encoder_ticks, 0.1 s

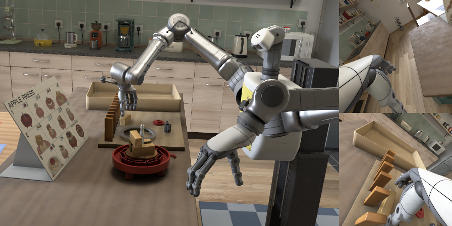R joints 120 55 -130 107 107 -86 162, 610 -346 87, 0 0 -100, -28 -96 0, 92, tips 10 -3 134, 25 106 135, 7 105 136, -11 106 131. L joints 75 146 -74 138 94 -51 38, 342 575 212, 0 0 -100, -94 -34 0, 104, tips 9 10 133, 25 -112 135, 6 -113 135, -11 -113 131. Torso joints 575. Camera 508 1340 625, -6 -95 -31, -100 4 6
3412,2670,568,3263,3261,1074,3896,92,10,-3,134,25,106,135,7,105,136,-11,106,131,2900,3704,1208,3622,3120,1465,2482,104,9,10,133,25,-112,135,6,-113,135,-11,-113,131,575

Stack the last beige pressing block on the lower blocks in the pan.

3395,2664,567,3264,3250,1087,3907,93,10,-3,134,25,106,135,7,105,136,-11,106,131,2900,3704,1208,3622,3120,1465,2482,104,9,10,133,25,-112,135,7,-113,135,-11,-113,131,575
